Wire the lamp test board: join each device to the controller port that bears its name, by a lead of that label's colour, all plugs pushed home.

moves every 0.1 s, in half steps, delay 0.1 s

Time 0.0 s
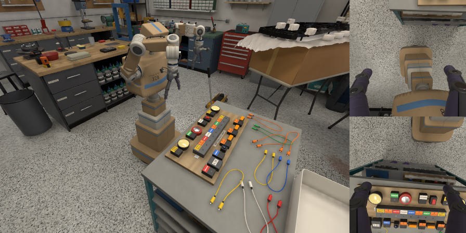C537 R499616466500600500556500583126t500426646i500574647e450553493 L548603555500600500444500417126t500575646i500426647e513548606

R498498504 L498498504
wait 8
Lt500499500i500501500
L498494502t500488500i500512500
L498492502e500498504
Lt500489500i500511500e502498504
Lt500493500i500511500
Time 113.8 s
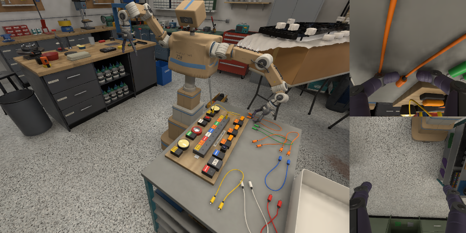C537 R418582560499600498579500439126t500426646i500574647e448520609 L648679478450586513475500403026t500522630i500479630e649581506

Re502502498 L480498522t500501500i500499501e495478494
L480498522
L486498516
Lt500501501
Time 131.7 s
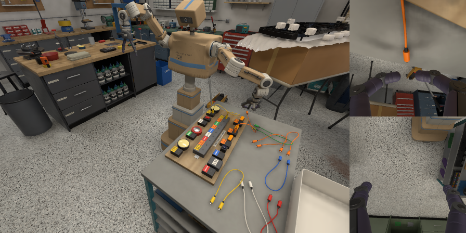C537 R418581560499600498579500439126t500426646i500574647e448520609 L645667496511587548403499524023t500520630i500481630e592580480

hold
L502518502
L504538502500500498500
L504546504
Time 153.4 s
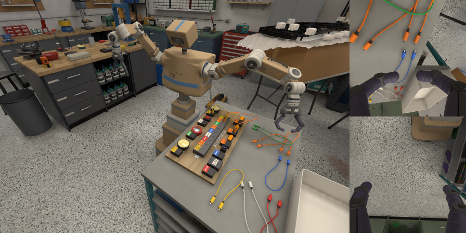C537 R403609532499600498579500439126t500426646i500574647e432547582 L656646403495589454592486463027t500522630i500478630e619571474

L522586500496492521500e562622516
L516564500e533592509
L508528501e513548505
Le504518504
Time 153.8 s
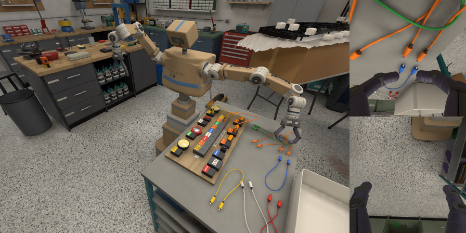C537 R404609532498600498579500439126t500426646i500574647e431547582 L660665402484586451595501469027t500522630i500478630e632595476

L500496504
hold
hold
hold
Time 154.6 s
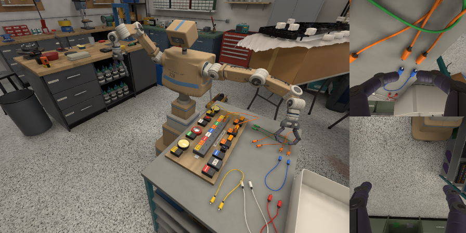C537 R403609532499600498579500439126t500426646i500574647e431547582 L661666402484586451595500469027t500522630i500478630e632596476

hold
L503516508
L505534510
L507542509e509546505
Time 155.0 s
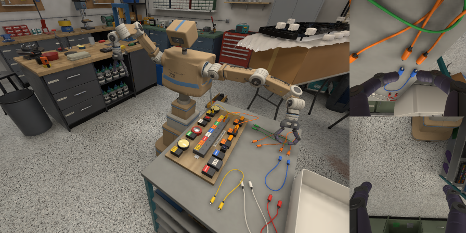C537 R403609532499600498579500439126t500426646i500574647e431547582 L661669403484586451595500469027t500522630i500478630e632598476

L505540508
L503536508
L498526504
L494516499
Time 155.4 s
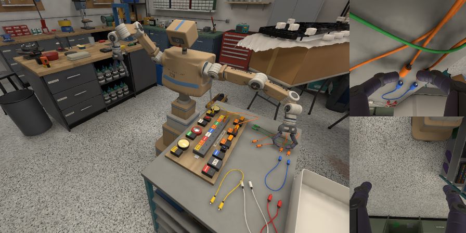C537 R403609532499600498579500439126t500426646i500574647e431547582 L662677403484586451595500469027t500522630i500478630e633603477

L489506495
L492500497
hold
hold
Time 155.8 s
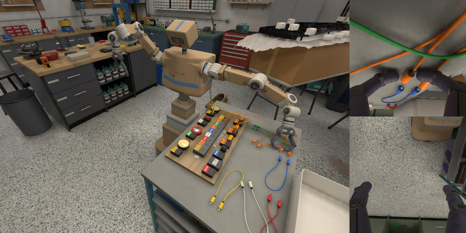C537 R403609532499600498579500439126t500426646i500574647e431547582 L660679402484586451595500469027t500522630i500479630e633604476

hold
Lt500496501i500504501
hold
L498498504i500504500
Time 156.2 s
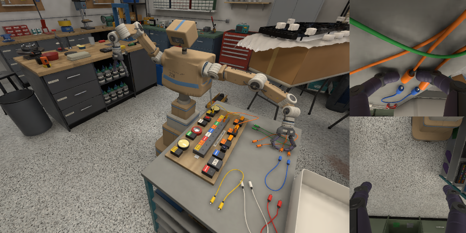C537 R403609532499600498579500439126t500426646i500574647e431547582 L660679402484586451595500469023t500520630i500480630e633604476

Lt500497500i500505500
Li500505500
Lt500497500
Lt500497500i500505500
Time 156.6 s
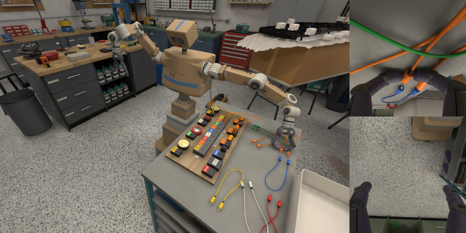C537 R403609532499600498579500439126t500426646i500574647e431547582 L660679402484586451595500469015t500516630i500485630e633603476

Lt500498499i500505498
Lt500490494i500517490
Lt500483488i500527480
L498486504t500482488i500527479
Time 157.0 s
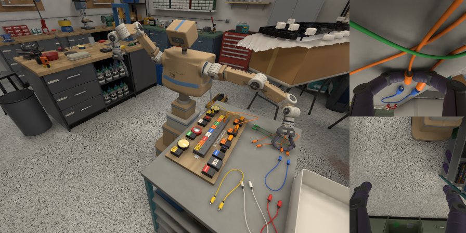C537 R403609532499600498579500439126t500426646i500574647e431547582 L660680402484586451595500469009t500514628i500489629e633604476

L498468504i500527479
L498448504
L498434504t500486492i500524484
L498424504t500489494i500519488
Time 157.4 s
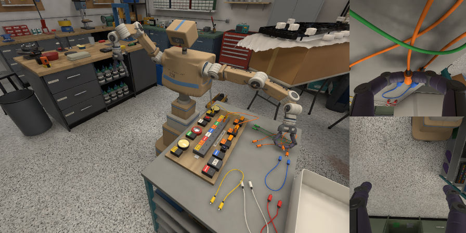C537 R403609532499600498579500439126t500426646i500574647e431547582 L660673402484586451595500469008t500513628i500488630e632601476

L498416504t500492496i500515491
L499416506
L498422504t500490494i500518488
L496444504i500517489
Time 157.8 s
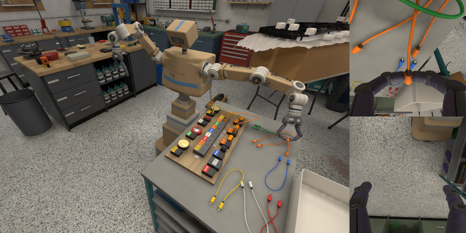C537 R403609532499600498579500439126t500426646i500574647e431547582 L660657402484586451595500469008t500513629i500489631e632593477

L496470504t500492496i500515491
hold
hold
hold
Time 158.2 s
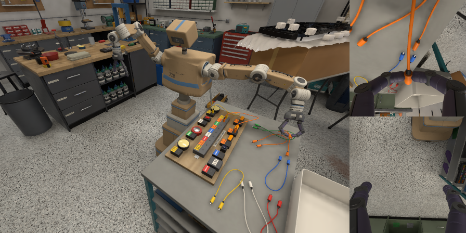C537 R403609532499600498579500439126t500426646i500574647e431547582 L660652402484586451595500469008t500513629i500489631e632590477

hold
hold
hold
hold
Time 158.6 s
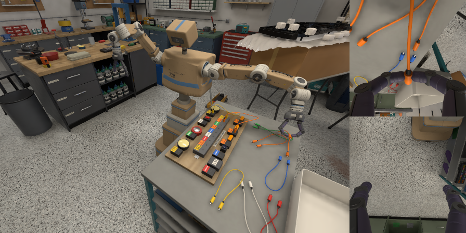C537 R403609532499600498579500439126t500426646i500574647e431547582 L660652402484586451595500469008t500513629i500489631e632590477

hold
hold
R500496504 L498494504
R500488504e504490496 L500486504e502498500
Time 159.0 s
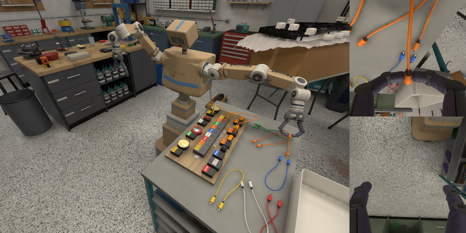C537 R403609532499600498579500439126t500426646i500574647e431547582 L660652402484586451595500469008t500513629i500489631e632590477

R500472504e506476495 L500470504e504488502
R500458504e507462493 L500454504e504470502
R500446504e511456489 L500444504e500450502
R500442504e515454486 L498438502e498436502
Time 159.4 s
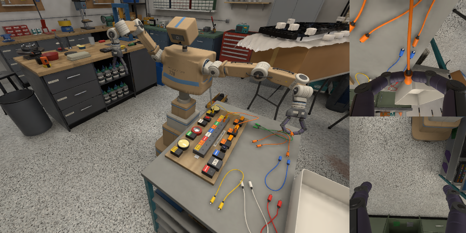C537 R404602532499600498579500439126t500426646i500574647e432542582 L660646402484586451595500469008t500513629i500489631e633586478

R500444504e513456487 L498442504e498440502
R498456504e505458491 L498452504e498448500
R498456502e504458496 L498454504e498448500
R500452502e503458494 L498450504e498448502
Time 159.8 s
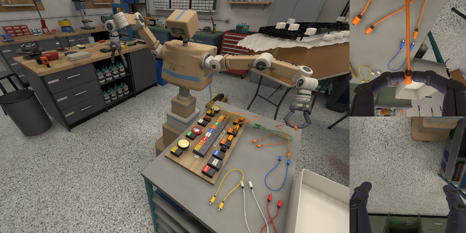C537 R403592532499600498579500439126t500426646i500574647e434532580 L660635402484586451595500469008t500513629i500489631e632573478

R500452504e503458494 L498448504e500448502
R500458504e502458496 L498452504e500452500
R498470504e492462503 L498466504e500462498
Re494478501 L498480504e500480498
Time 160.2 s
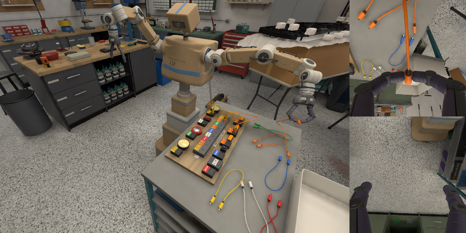C537 R403583532499600498579500439126t500426646i500574647e434523580 L660626402484586451595500469008t500513629i500489631e632562479

R500494504 L498494504e504498500
hold
hold
R500498504
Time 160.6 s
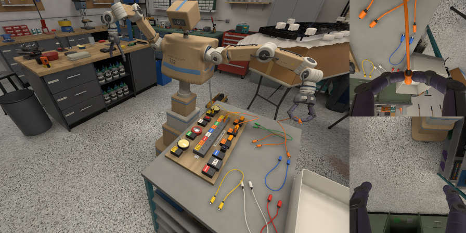C537 R403582532499600498579500439126t500426646i500574647e433520581 L660625402484586451595500469008t500513629i500489631e632559479

hold
hold
B501500500
B505500500
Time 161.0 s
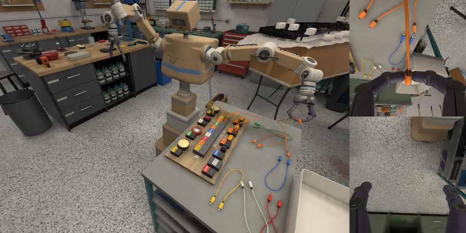C537 R403582532499600498579500439126t500426646i500574647e433520581 L660625402484586451595500469008t500513629i500489631e632559478

B512499500
B520499500
B527498500
B533498500
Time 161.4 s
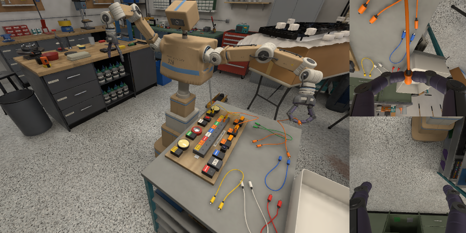C537 R400582528498600498579500439126t500426646i500574647e430520577 L657625397484586451595500469008t500513629i500489631e629559475

B538498500
B543498501
B547497501
B549497500
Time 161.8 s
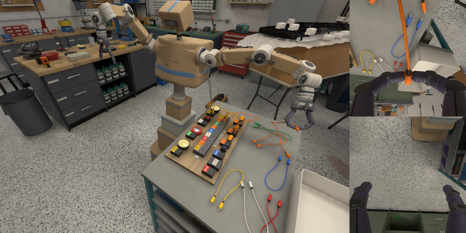C537 R389582515498600498579500439126t500426646i500574647e420520566 L646625385484586451595500469008t500513629i500489631e619559464

B550497500
B549498500
B545498500
B541498500
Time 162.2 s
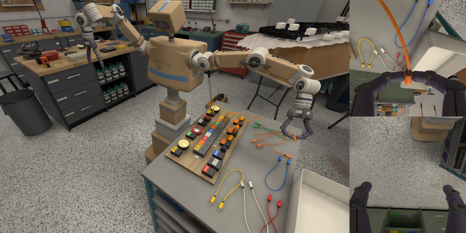C537 R374582498499600498579500439126t500426646i500574647e404520547 L631625368484586451595500469008t500513629i500489631e603559445

B536498500
B531498500
B525498500
B517499500
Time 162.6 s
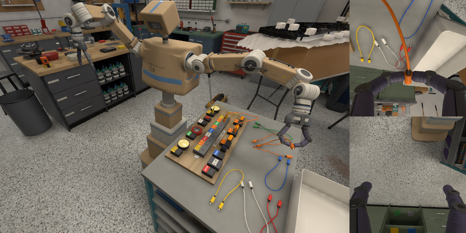C537 R366582489499600498579500439126t500426646i500574647e397520539 L623625359484586451595500469008t500513629i500489631e596559437

B508500500
hold
hold
hold
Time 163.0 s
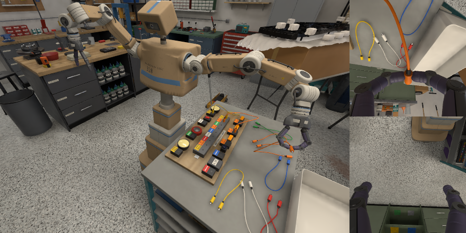C537 R365581487498600498579500439126t500426646i500574647e394520536 L622625357484586451595500469008t500513629i500489631e593559434

hold
hold
hold
hold
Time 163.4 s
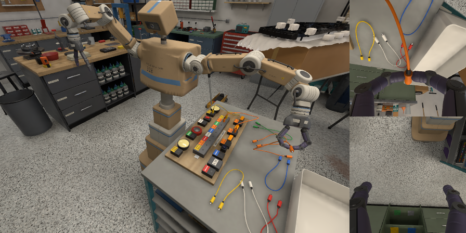C537 R364582486499600498579500439126t500426646i500574647e394520535 L621625356484586451595500469008t500513629i500489631e593559433

hold
hold
hold
hold
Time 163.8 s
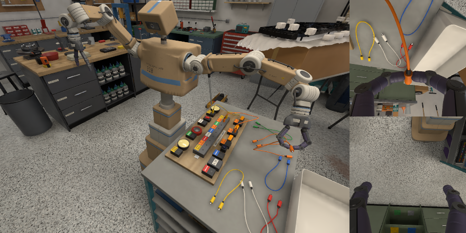C537 R364582487499600498579500439126t500426646i500574647e394520536 L621625357484586451595500469008t500513629i500489631e593559433

L478498518503502490500
L453500535508506479500
L426498548513510469500t500490495i500516490
L413500555518512460500t500488493i500519487
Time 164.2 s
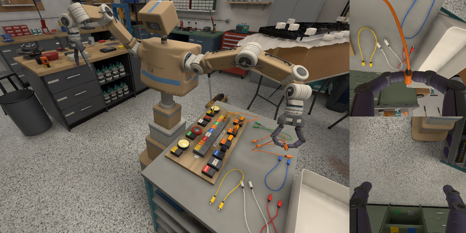C537 R365582487498600498579500439126t500426646i500574647e394520535 L616625361492588454594492467008t500513629i500489631e584550429

L410506562524514455500t500486492i500522485
R502498504 L412508561529514453500t500485490i500525482e309486463
L418508559532514455500t500483488i500527479e319510480
L419508557534516456500t500482487i500529476
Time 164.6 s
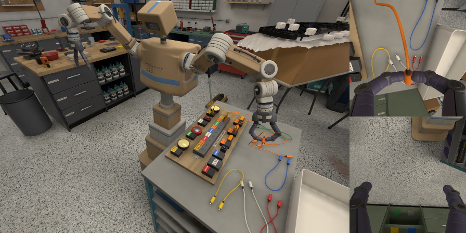C537 R364582486498600498579500439126t500426646i500574647e394520535 L598627372517593468584469455008t500513629i500489631e546539418

L423506554536516458500
L425506552538514460500
L427504552540512460500t500482487
L427506552540512462500
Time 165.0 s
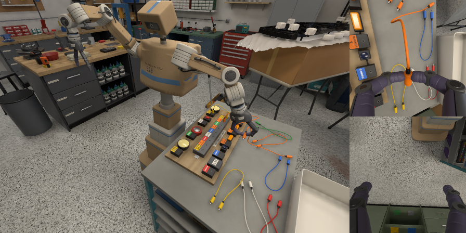C537 R364582487498600498579500439126t500426646i500574647e394520536 L583629383543590488566460437007t500512628i500489630e512548419

L427506550543512463500
L427508550545510465500
L425516550547508467500
L423526550547508469500
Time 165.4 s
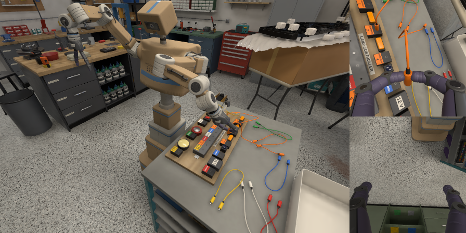C537 R364582487498600498579500439126t500426646i500574647e394520536 L568631393564576509550466420007t500512628i500489630e489561429

L428544548547506471500
L438562543547504473500
L453582533544502477500
L470590521536500482500
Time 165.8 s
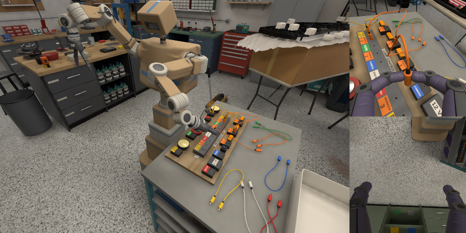C537 R364582487499600498579500439126t500426646i500574647e394520536 L553643404580552529541488410007t500512628i500489630e482578435

L485578512521500492500t500484489i500527479
L493558507t500482487i500529476
L498532504
Lt500485490i500525481
